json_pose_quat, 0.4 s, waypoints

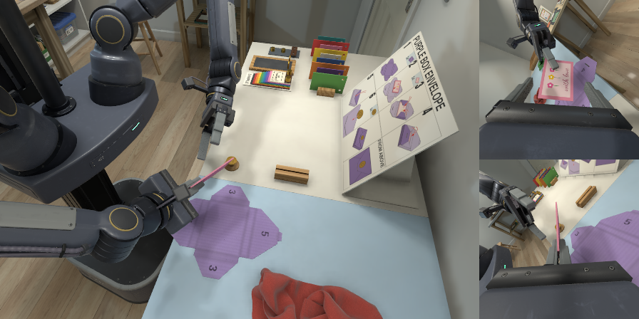R 467 -76 124, 7 88 -46, 81 -32 -49, 2. L 444 21 139, 26 -91 -32, -48 17 -86, 104. Base. Camera 715 -389 650, -28 60 -75, 90 43 1
{"right": {"position": [0.467, -0.076, 0.124], "rotation": [0.447, -0.769, -0.375, -0.261], "gripper": 0.002}, "left": {"position": [0.444, 0.021, 0.139], "rotation": [0.047, 0.281, -0.763, 0.580], "gripper": 0.104}, "base": [0.000, 0.000, 0.000]}

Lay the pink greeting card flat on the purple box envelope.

{"right": {"position": [0.465, -0.077, 0.125], "rotation": [0.453, -0.765, -0.378, -0.257], "gripper": 0.000}, "left": {"position": [0.445, 0.019, 0.139], "rotation": [0.042, 0.272, -0.766, 0.581]}}
